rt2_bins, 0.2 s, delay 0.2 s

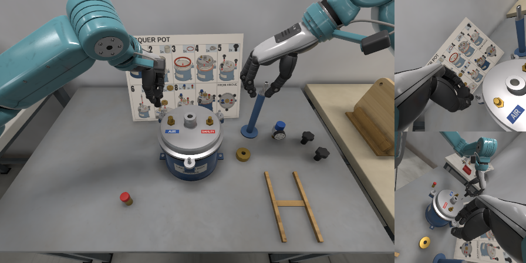R 502 -144 1033, 0 0 -100, 18 98 0, 18, tips 15 30 124, 21 63 125, 4 63 125. L 561 109 982, -1 0 -100, -98 18 1, 28, tips 15 -24 124, 21 -68 125, 4 -67 125. Base. Head 0 50. Camera 176 -1 1282, 64 0 -77, 0 -100 0

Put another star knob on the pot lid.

0 128 128 128 128 128 128 208 128 128 128 128 128 128 128 128 128 128 128 124 128 128 128 219 128 128 128 128 128 128 128 128 128 128 128 128 128 128
